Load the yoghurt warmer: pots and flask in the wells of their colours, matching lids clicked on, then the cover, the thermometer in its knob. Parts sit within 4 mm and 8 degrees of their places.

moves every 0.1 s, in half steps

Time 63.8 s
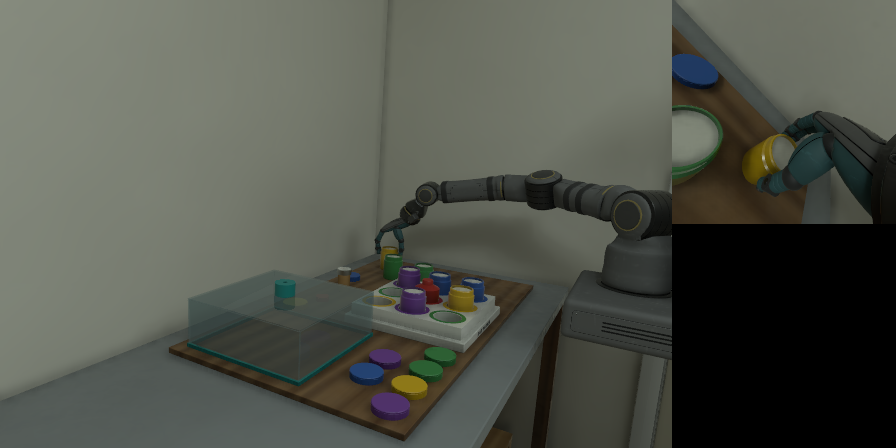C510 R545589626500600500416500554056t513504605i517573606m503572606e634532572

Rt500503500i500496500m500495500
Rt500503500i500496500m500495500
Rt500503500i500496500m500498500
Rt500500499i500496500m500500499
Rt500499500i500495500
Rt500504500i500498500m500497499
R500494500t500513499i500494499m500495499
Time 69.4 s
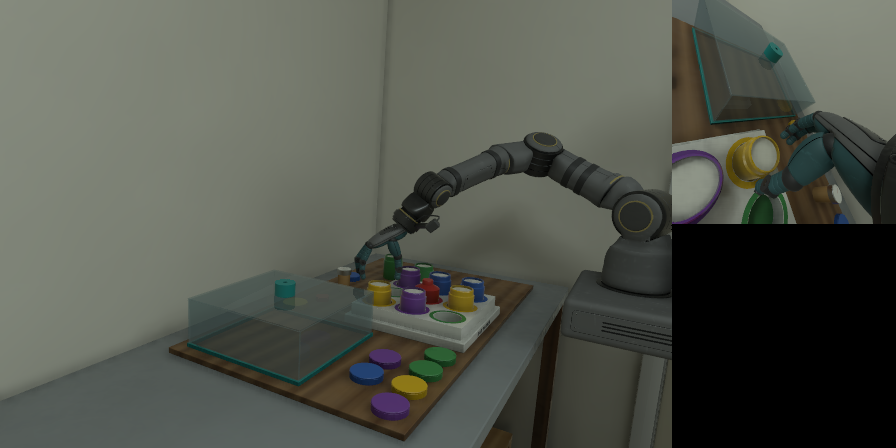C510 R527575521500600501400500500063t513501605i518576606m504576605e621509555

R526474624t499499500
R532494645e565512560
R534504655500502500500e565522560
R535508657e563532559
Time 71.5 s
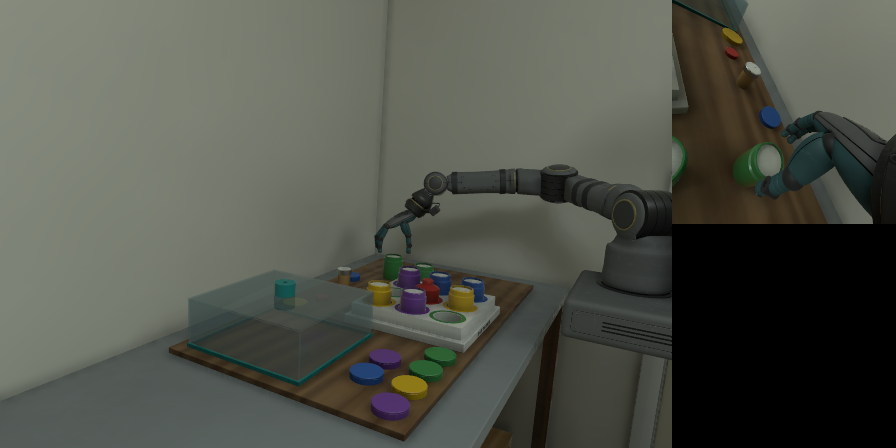C510 R545581601500600500400500505067t512499605i518579606m504579605e644528576

R500554500t500502500i500498500m500497500
R500550500t500504500i500496500m500495500
R500534500t500504500m500495500
Rt500504500i500496500m500495500
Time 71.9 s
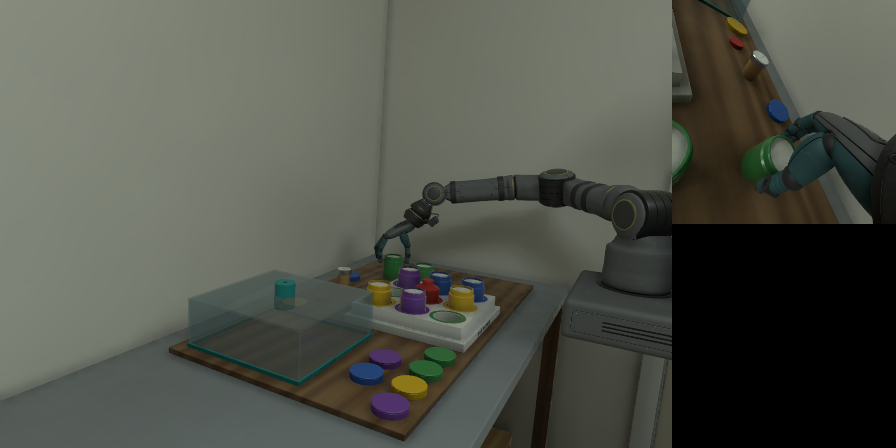C510 R545589601501600500400501505060t513503605i518576606m504574605e644531576

R502506501t500504500i500496500m500495500
Rt500504500i500496500m500495500
Rt500504500i500496500m500495500
Rt500504500i500496500m500498500
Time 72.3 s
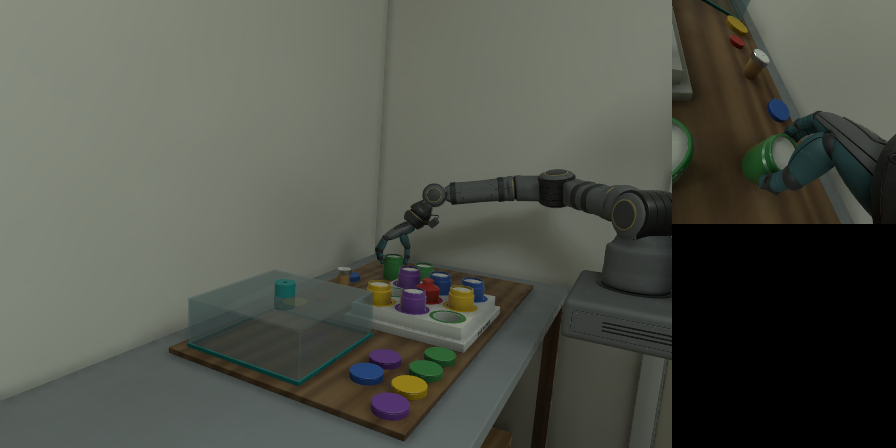C510 R545589601501600500400501505051t513506605i517571606m504570605e644531576

Rt500499500i500496500m500501500
Rt500499500i500496500m500501500
Rt500503500i500499500m500498500
Rt500512499i500494499m500495499
R500496500t501520498i500489499m500493499
R500482494t501522497i500487498m500493498
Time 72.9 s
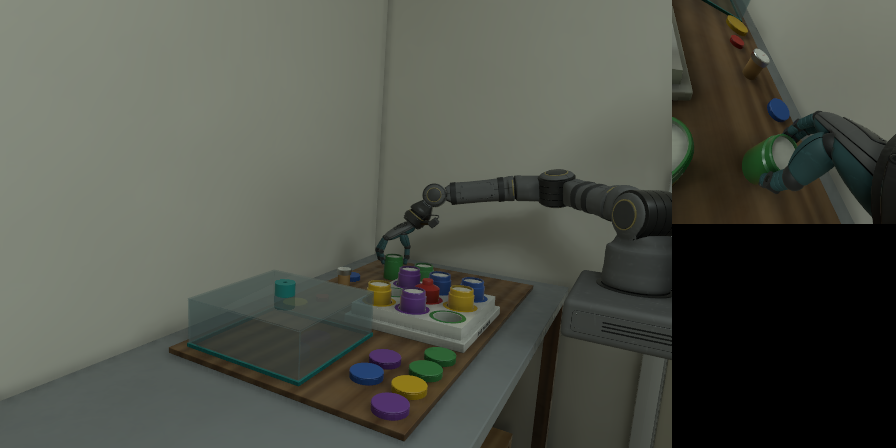C510 R545589601501600500400501505048t513508604i518568605m503569605e644531576

R497462485t501522497i500486498m500491499e508484499
R495438459e511466499
R494424432i499486498
R491418406t502522497m500491498
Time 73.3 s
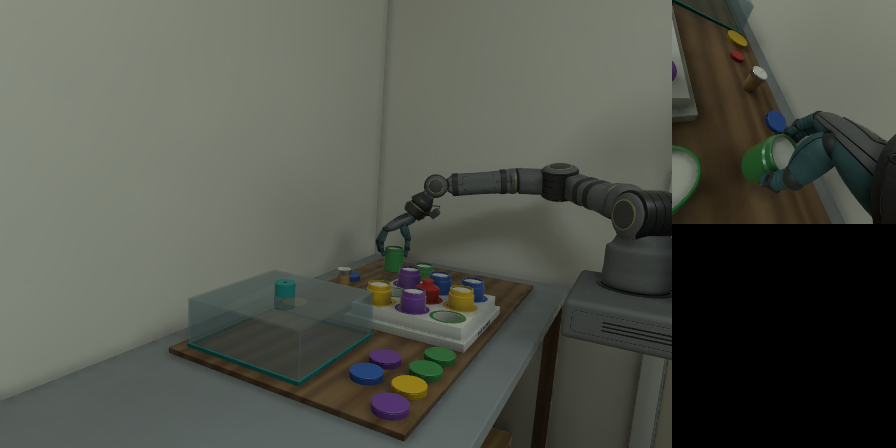C510 R544580595500600500400500505047t513508605i518567605m503568606e645527576

R490422387
R490432376e504432483
R488440369e500436479
R487446366e492440475
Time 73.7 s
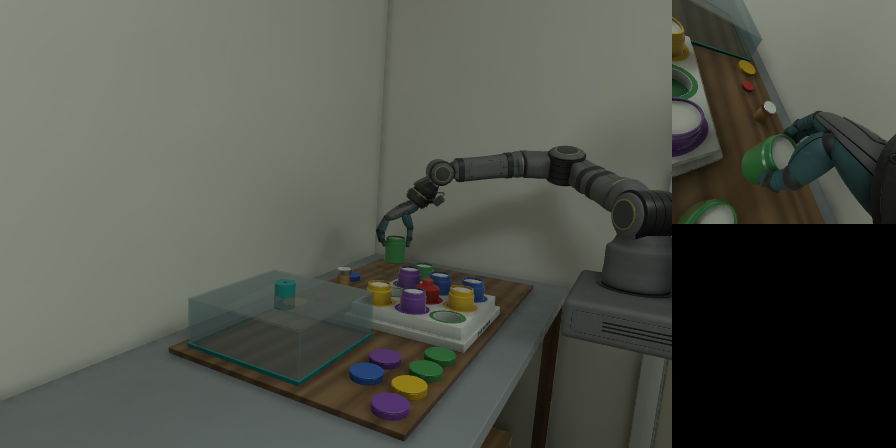C510 R542570577501600501400501505047t513508605i517567605m503568605e646516573

R486448365e486442470
R487454363
R487460363
R487474361
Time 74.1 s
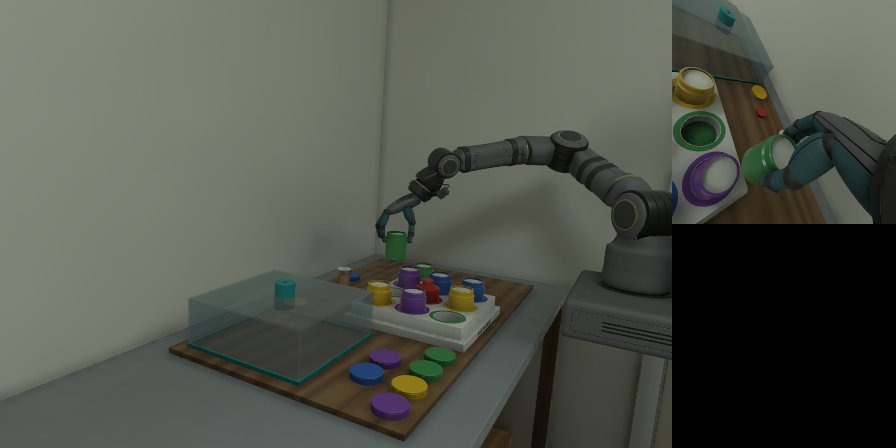C510 R540563556500600500400500505047t513508605i517567605m503568605e643507568

R487490363e464462459
R490522376e460476464
R491550396e456492471
R495564428t500522496m501492498
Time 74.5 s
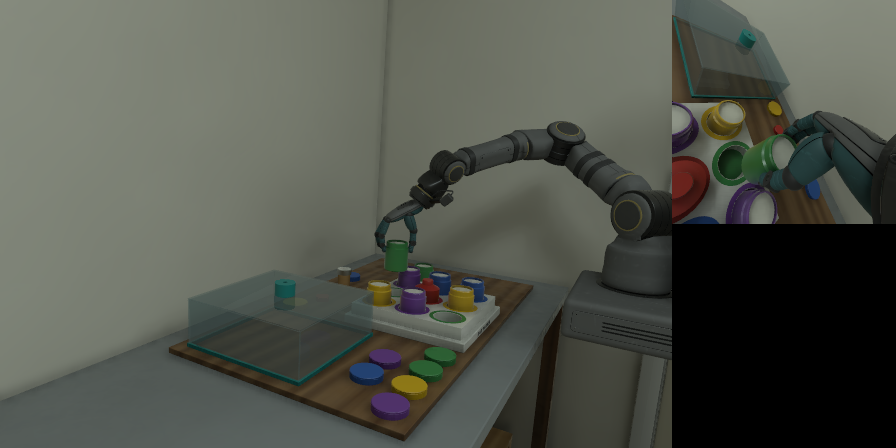C510 R538567537501600500400501505047t513508605i517567605m503568605e637502562

R498564459
R500548482
R500532494
R500516500
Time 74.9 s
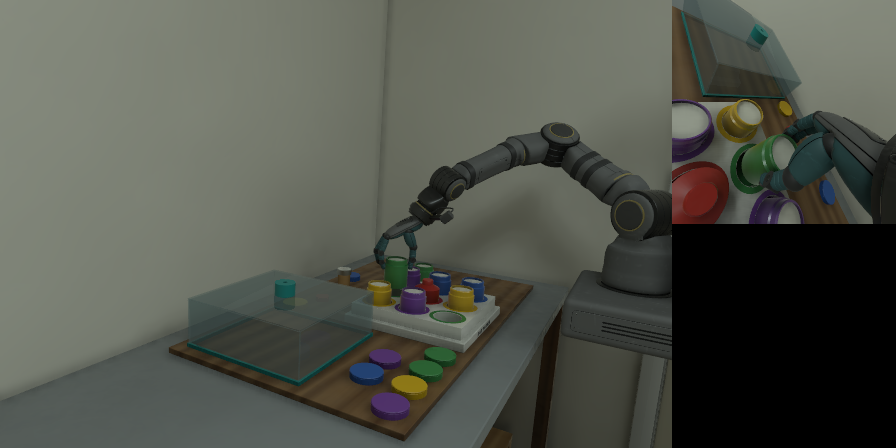C510 R537574533501600500400501505047t513508604i518567605m503568605e634503561

R502508501
hold
hold
hold
R499506502
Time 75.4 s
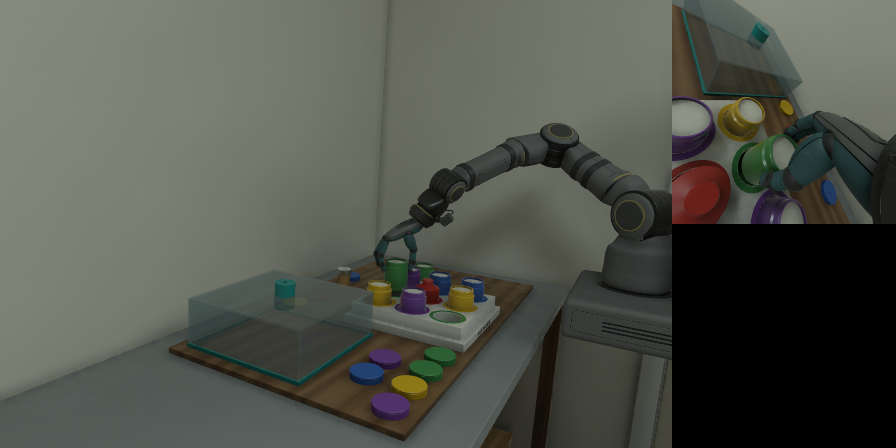C510 R537575533501600500400501505047t513508604i518567605m503568605e633504561

R499514502
R499526502
R500534500
R502538501
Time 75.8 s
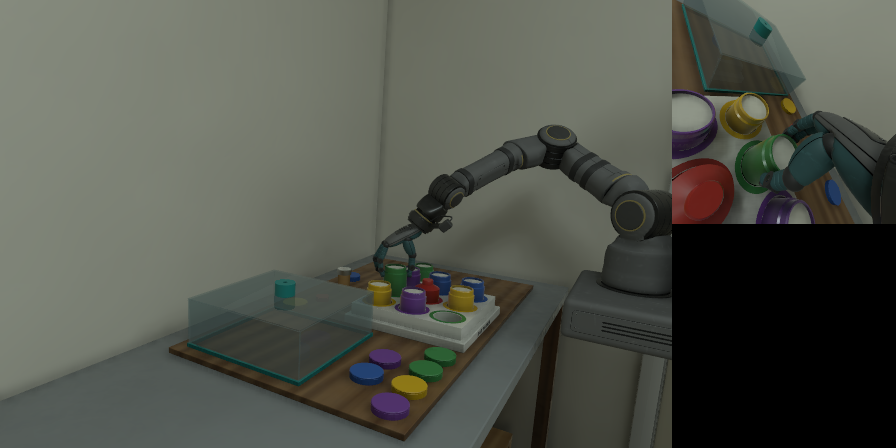C510 R537579533501600500400501505047t513508604i518567605m503568605e632505561

R502536501
R502526501
R502518501t500517499i500490499m500494499e496512505
R502510501t500506500i500496500m500498500
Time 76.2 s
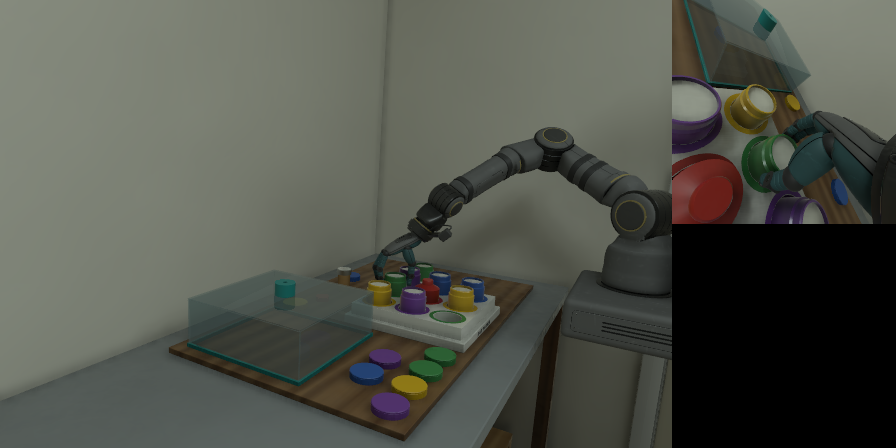C510 R537584533501600500400501505047t513508604i518567605m503568605e631506561

R502508501t500499500i500501500m500501500
Rt500499500i500502500
R500500500t500499500i500502500m500502500
R500480500t500498500i500502500m500503500
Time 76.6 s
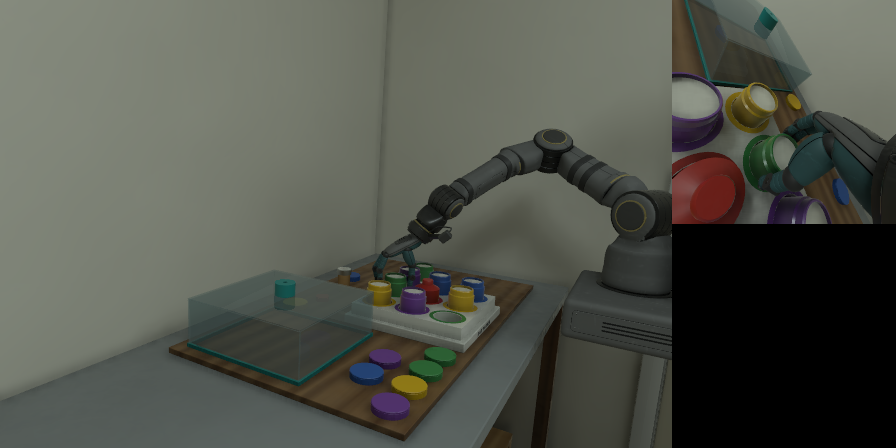C510 R537584533501600500400501505052t512506604i518570605m503570605e631507561

R500454503t500495500i500506500m500506500
R505420512i500507500m500506500
R513402524t500499500i500504500m500503500e542468506
R530412551t500497500i500505500m500505500e560476519
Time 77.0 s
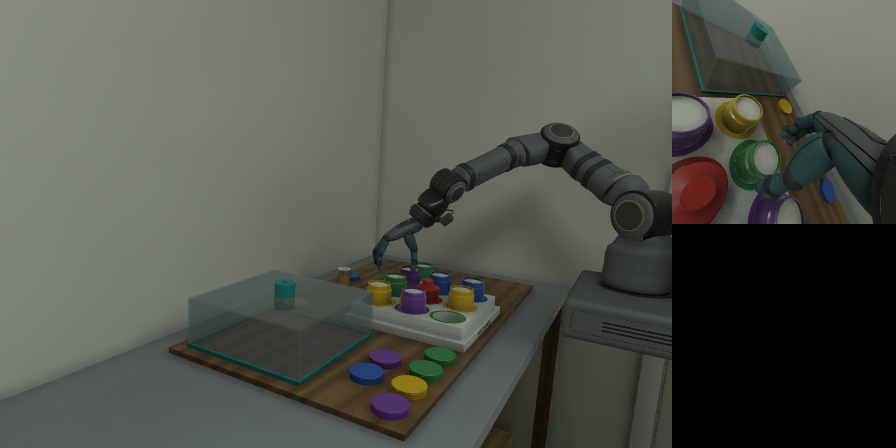C510 R538575534500600500400500505062t512502605i518576606m503576605e634504561

R545442580e574488531
R557482606m500503500e581504540
R564512619e584516543
R569530623e583526544
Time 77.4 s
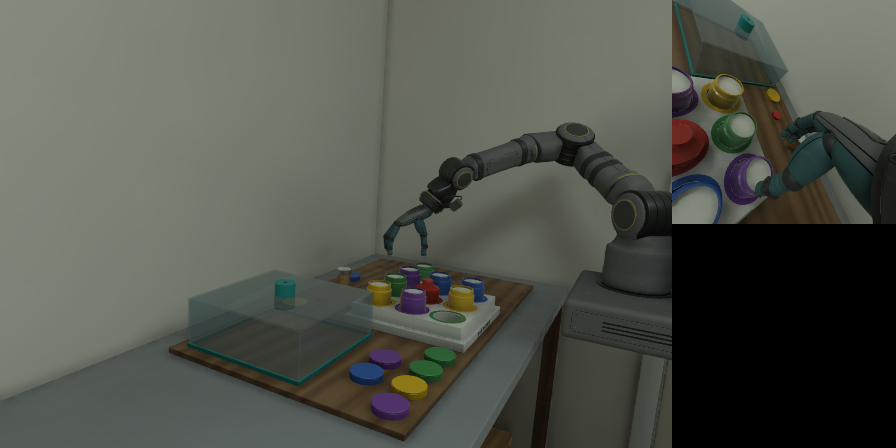C510 R547570550500600500400500505067t512499604i518579606m503579605e646503566

R572538626e583534541
R572542626e580540539
R569542623e577546533
R559538607
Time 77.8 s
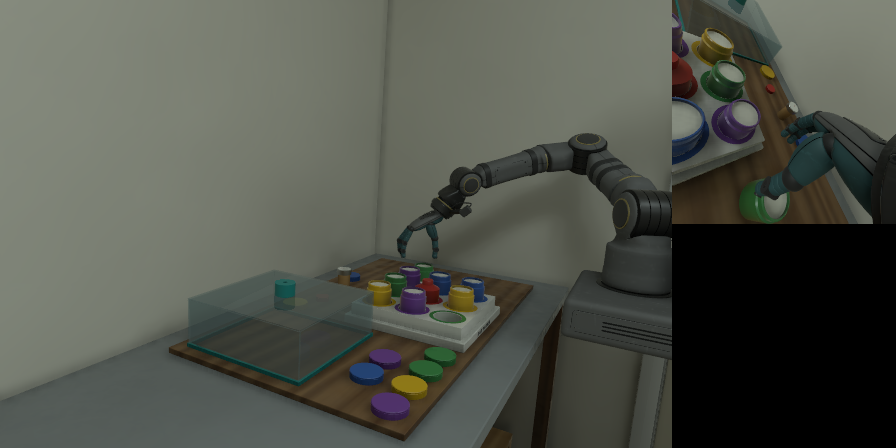C510 R556575567500600500400500504068t512499604i518579606m503579605e658509572

R547532584
R529522553500500500500
hold
hold
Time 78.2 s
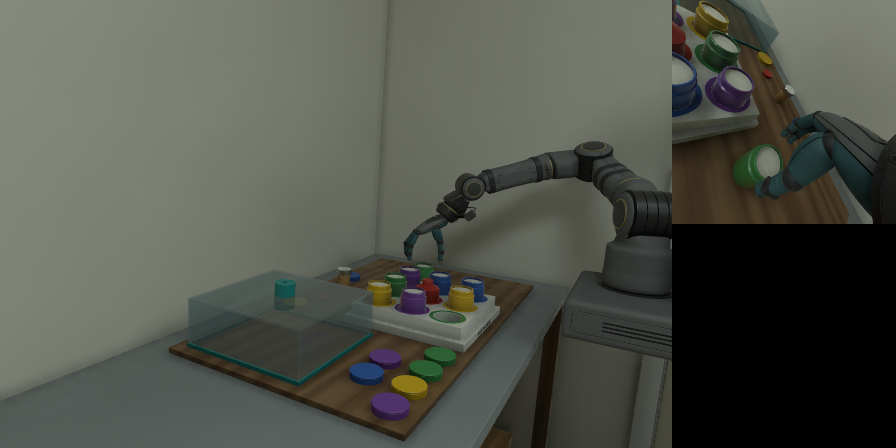C510 R562579578500600500400500504068t512499604i518579606m503579605e664513575

hold
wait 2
R499510502
R499522502
R500542503
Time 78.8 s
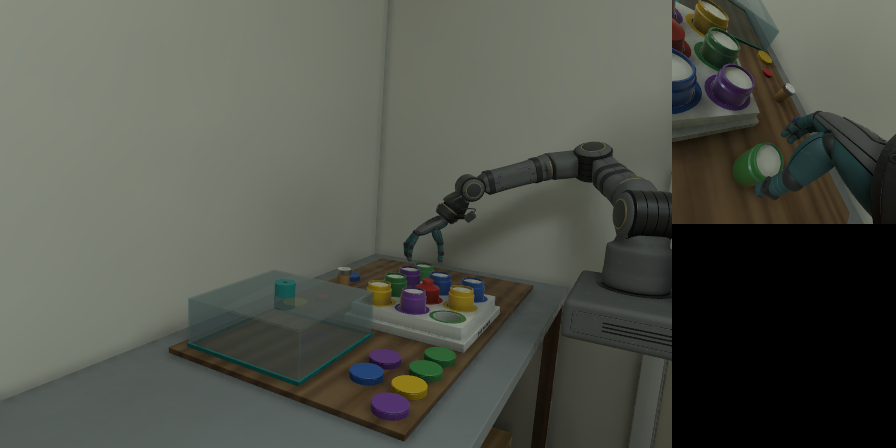C510 R562580578500600500400500505068t512499604i518579606m503579605e664514575

R502556501t500503500i500498500m500497500
R500550500t500505500i500496500m500495500
R500536500
Rt500505500i500496500m500495500
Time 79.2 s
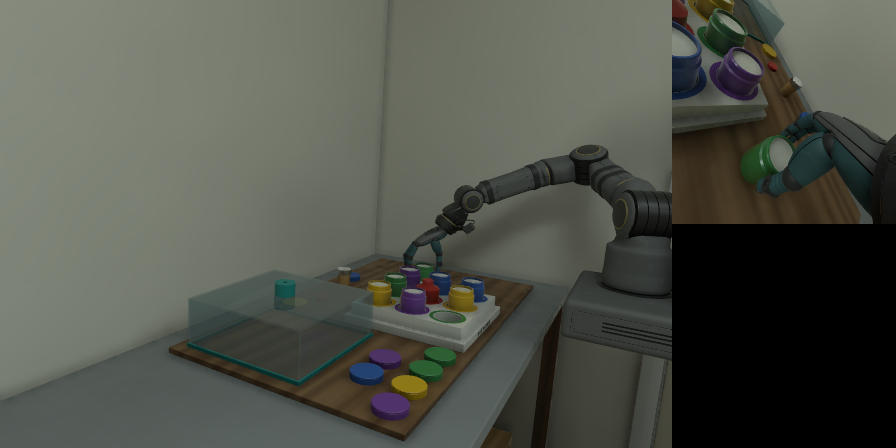C510 R562588578500600500400500505061t512502604i518577606m503576605e662516576

Rt500505500i500496500m500495500
Rt500505500i500496500m500495500
Rt500504500i500496500m500495500
Rt500504500i500496500m500495500
Rt500499500i500496500m500500499
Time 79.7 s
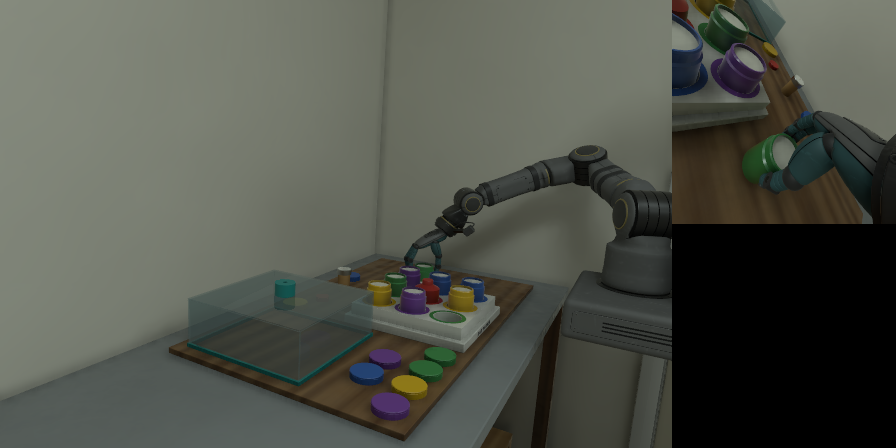C510 R562589578500600500400500505050t513507605i518570606m503569606e662516576

Rt500501500i500500499m500499500
Rt500509499i500496499m500497499
Rt501518498i499491499m500494499
R500496500t501522497i499487499m500492498
R500478500e507498501
R500456494t501521497i500486499m501490499e513490498
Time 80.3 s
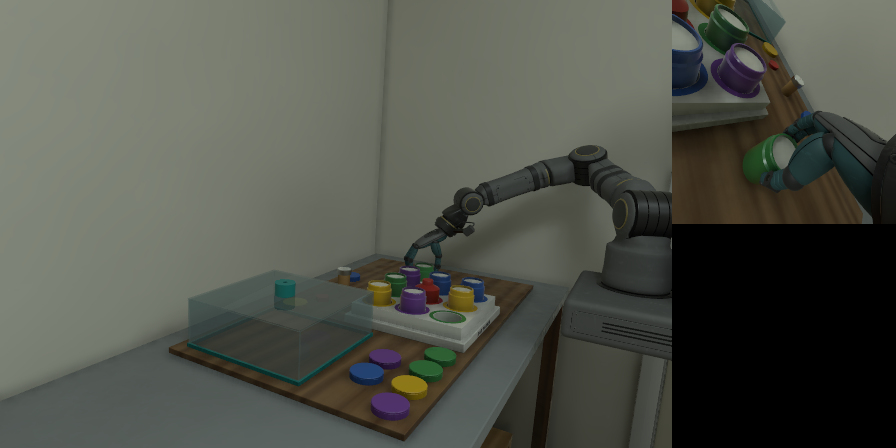C510 R562589578500600500400500505047t513510604i518569605m503569605e662516576

R500422479500498500500
R499398457500496500500
R500390429500494500500
R499398402500490500500
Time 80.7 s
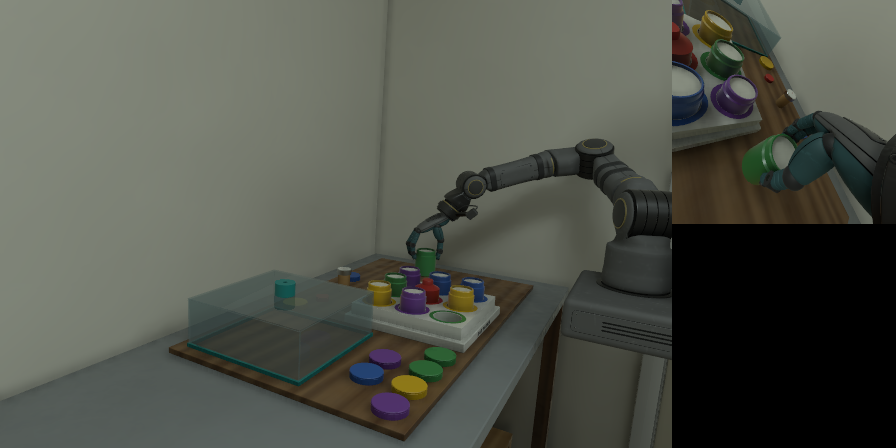C510 R562576573500600500400500503047t512509604i519568606m503568606e664510574

R498418381500488500500e498446472
R497438367500488500500e490450471
R498456357500486500500e480454470
R497470351500486500500e472454468
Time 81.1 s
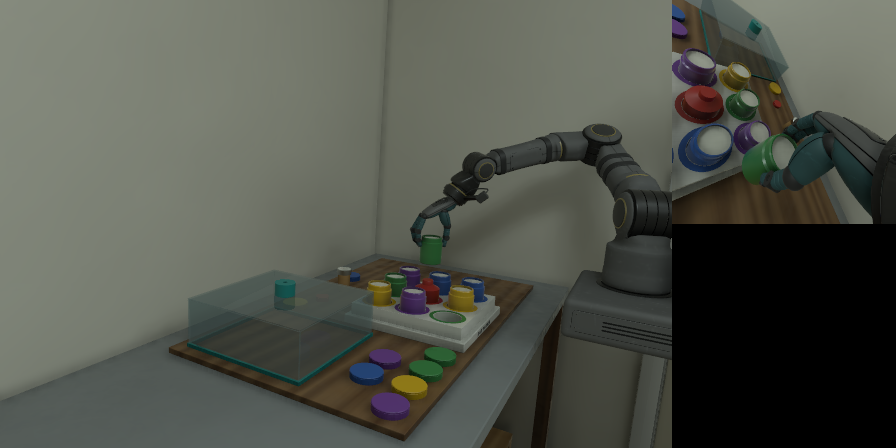C510 R561564554500600501400500497047t512509604i519568606m504568606e663502569

R499478350498486499500
R497482348498486499500
R497486348498486499500
R497490348499486502500t502522496m500491498e447460455
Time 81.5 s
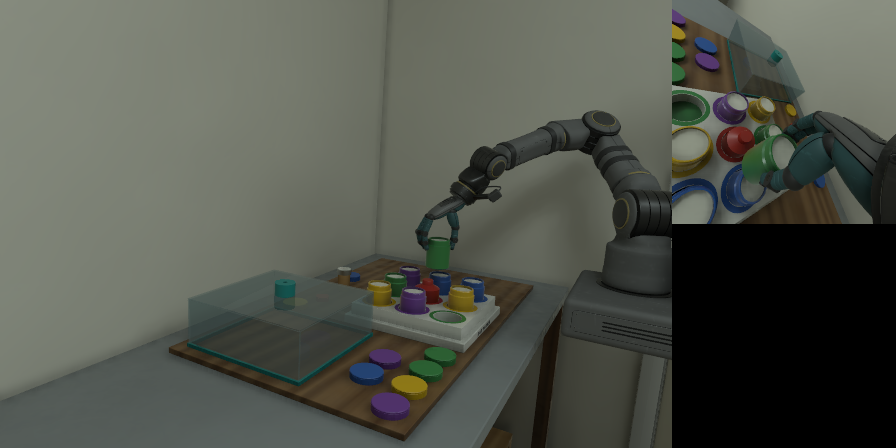C510 R561561531500600500401500490047t512509604i519568606m504568606e657494563

R499498350499486502500e440464450
R499510352499486502500e434468445
R500532361500488500500e428472439
R498554375500488500500
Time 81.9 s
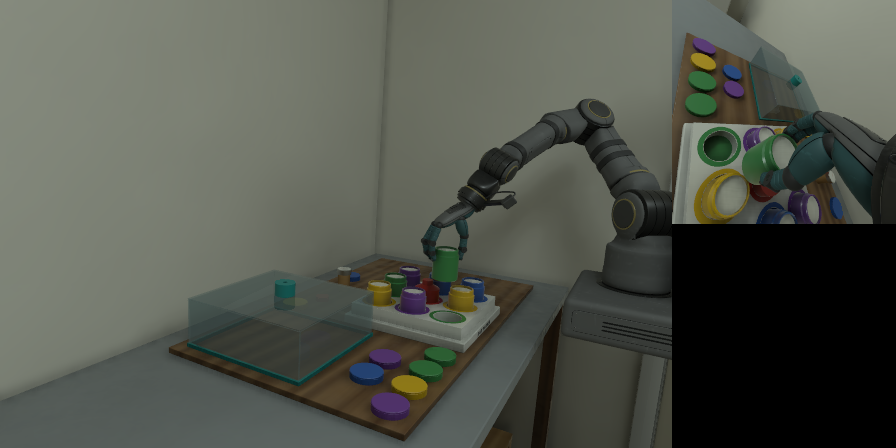C510 R560562511500600500401500483047t513509604i519568606m503568606e647489555

R500566411
R500564445
R501550474
R501532490
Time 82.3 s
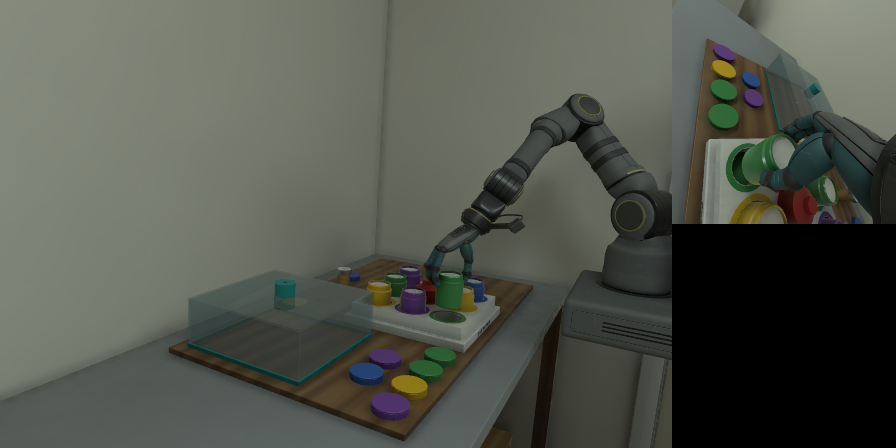C510 R560572497500600501402500479047t513509604i519568606m503568606e638488548

R501518498
hold
R500504503
hold
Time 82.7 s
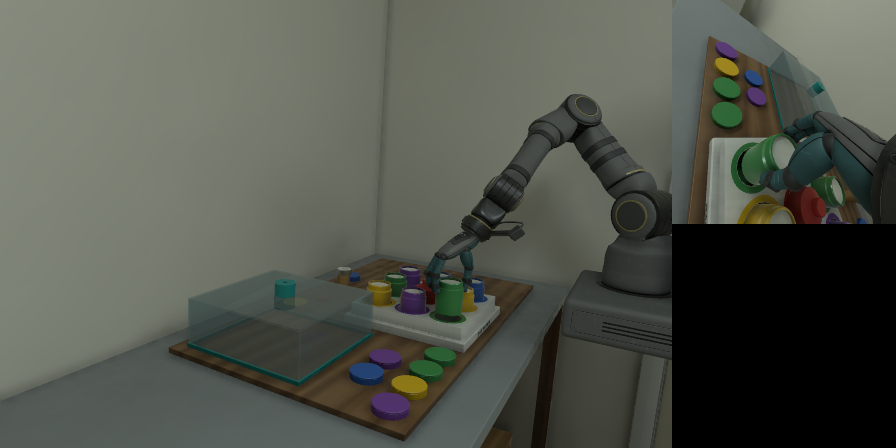C510 R560575496500600500402500479047t513509604i519568606m503568606e637488547

hold
hold
hold
R500504500
R500512500
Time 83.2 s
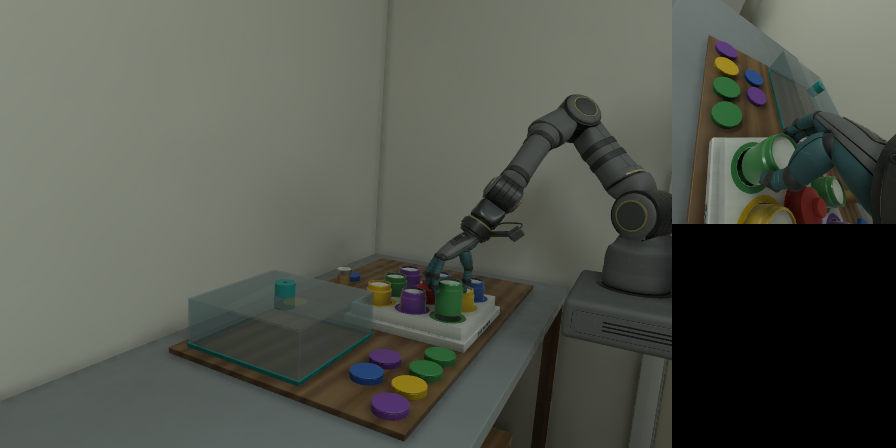C510 R559576496500600500402500479047t513509604i519568606m503568606e636488547

R500524500
R500532500
R502538501
R502536501
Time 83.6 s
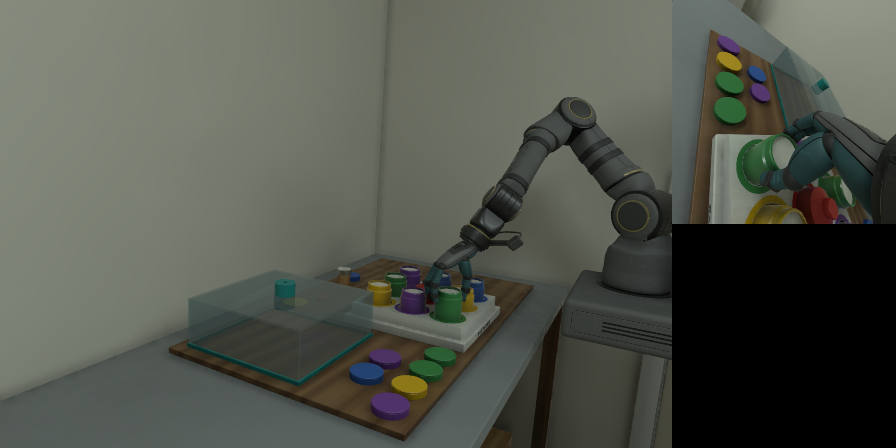C510 R559581496500600500402500479047t513509604i519568606m503568606e634490547

R502528501
R500518503t501517498i499490499m501493498
R499510502t500506500i499497500m500498500
R499506502t500499500i500501500m500501500
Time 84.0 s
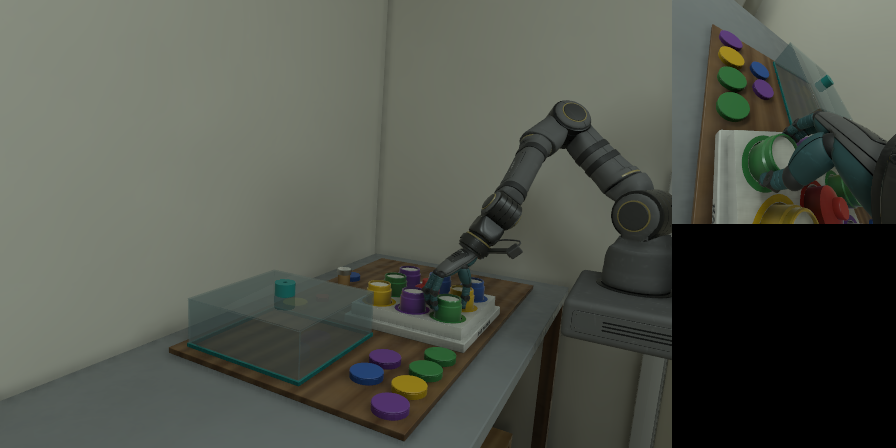C510 R559584496500600500402500479048t513509604i518569606m503569606e632492548

Rt500499500i500501500m500501500
R502498501t500499500i500502500m500502500
R500478503t500499500i500503500m500503500
R500454500t500495500i500506500m500506500
R495426490t500495500i500506500m500506500e533472489
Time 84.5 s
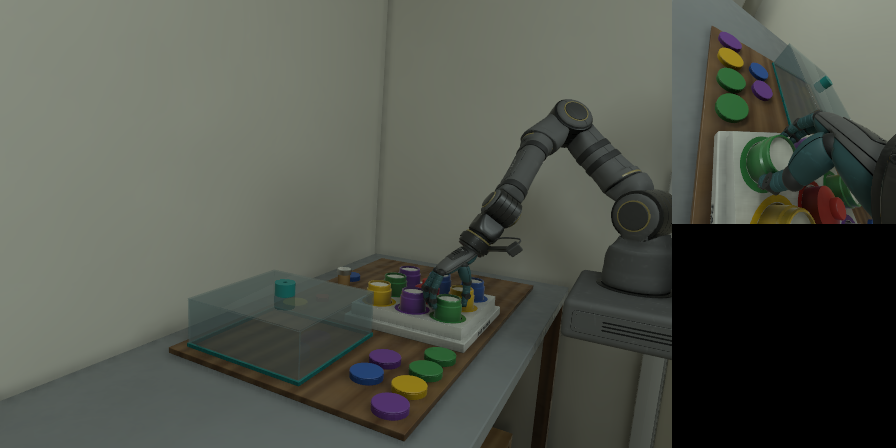C510 R559582496500600500402500479055t513505605i518573606m503572606e633490547

R488414474t500498500i500502500m500503500e524476487
R474438444t500495500i499505500m500506500
R459474415
R448514391498502499500
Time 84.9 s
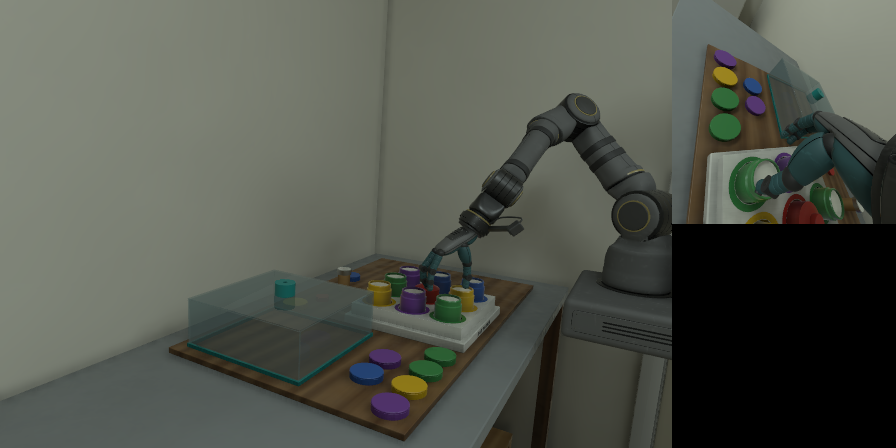C510 R556572489500600500402500479067t513500605i518579606m503579606e633488544

R443538379m500502499e395552432
R440550373500504500500e391564424
R441556372e396574415
R439558370500504503500e407580406
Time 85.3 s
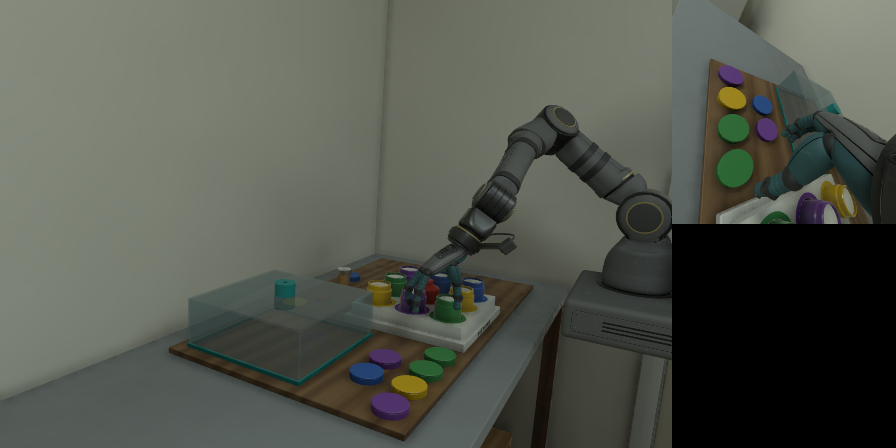C510 R547578471501600500402501481070t513498604i517580606m503581605e617497533

R439558370499504502500e419586398
R439558370e431592392
R441556374499504502500e445594385
R450552392e461586397
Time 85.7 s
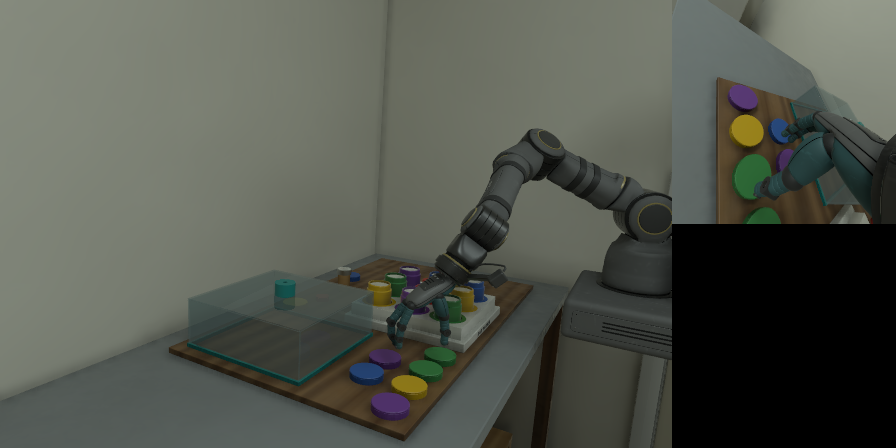C510 R537587451501600500402501482070t513498605i517580606m503581605e605510518

R460544417
R476530448
hold
hold
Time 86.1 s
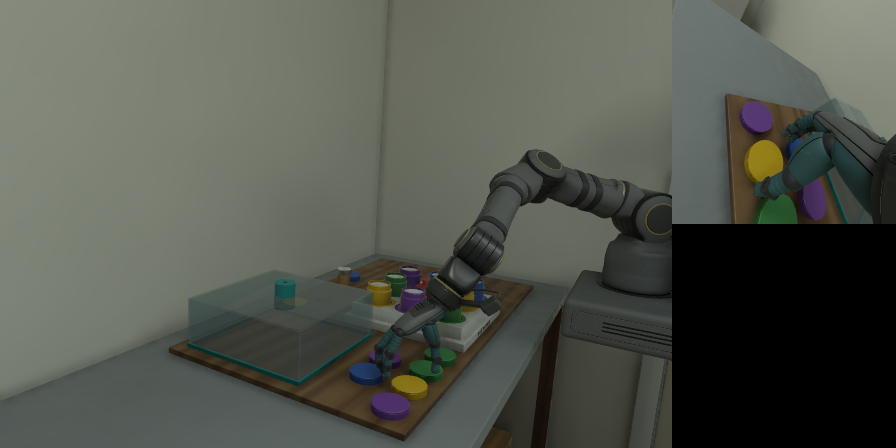C510 R532593440501600500401501484070t513498605i517580606m503581605e602519507

R498500499
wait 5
R500498503
hold
hold
R502508504
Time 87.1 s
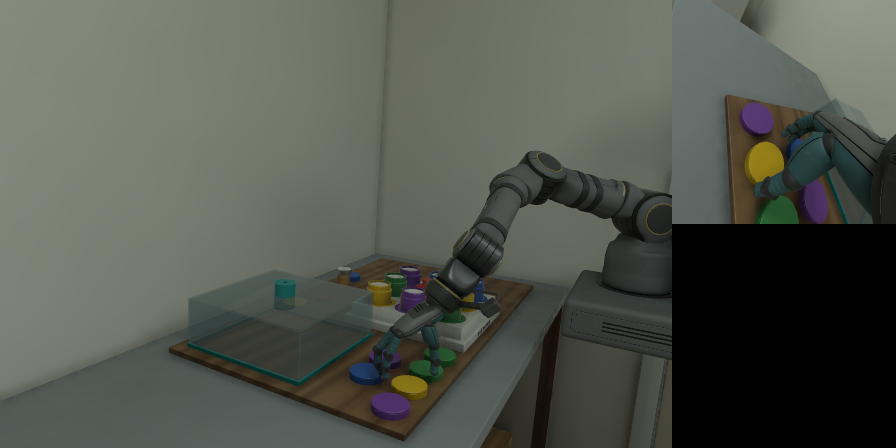C510 R532593440500600500401500483070t513498605i517580606m503581605e602519506

R503520505
R503530505
R502534504t500503500i500499500m500497500
R500528503t500505500i500497500m500495500
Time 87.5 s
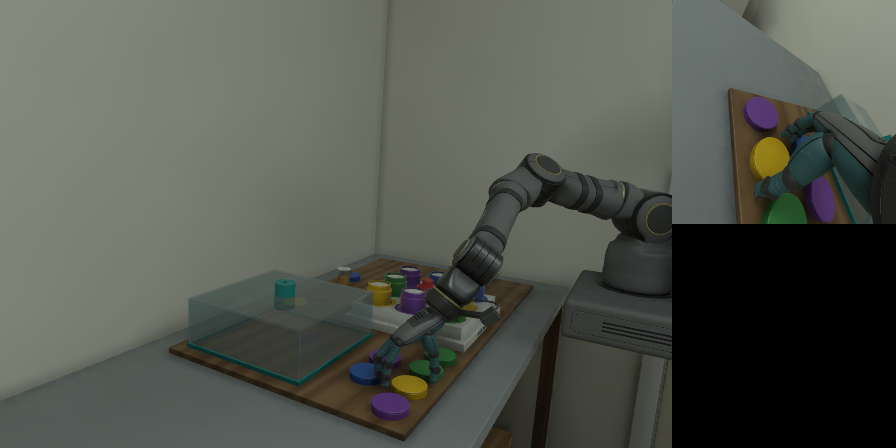C510 R532596440500600500401500483069t513499605i517580606m503581605e601521506

Rt500505500m500495500
R500508503t500505500i500497500m500495500
Rt500505500i500497500m500495500
Rt500505500i500497500m500495500
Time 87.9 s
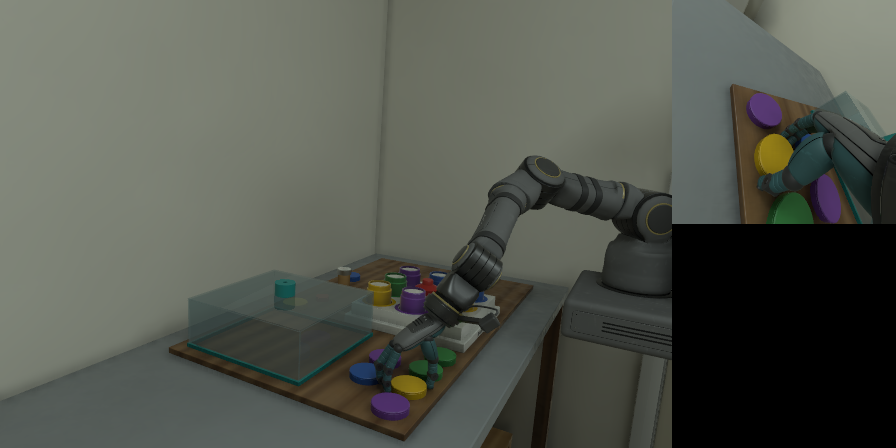C510 R532599440500600500401500483058t513505605i517576606m503574605e601522506

Rt500504500i500497500m500495500
Rt500499500i500497500m501500500
R502494501i500497500m500501500
R502476501i500497500
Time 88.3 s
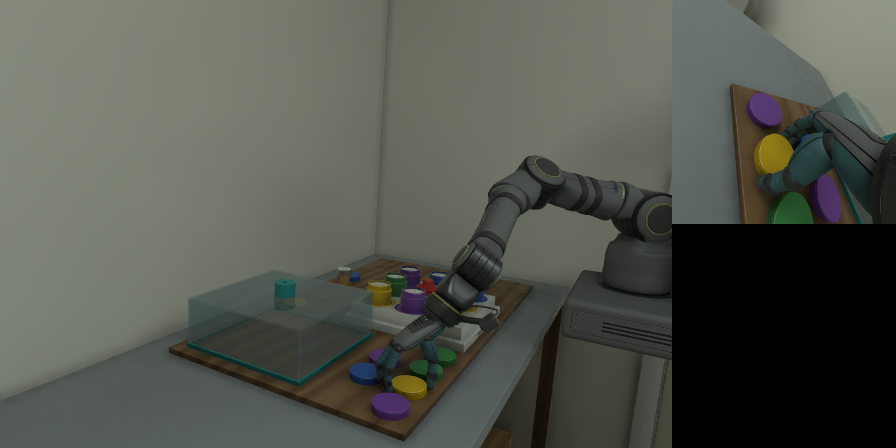C510 R532599440500600500401500483055t513505605i517573606m503573605e601522506

R502452504i500497500
R509416518t500508500m500497500
R519392537500502500500t501523497i500488499m500492499e520432548
R535388567t502536492i500479497m500488498e531414575
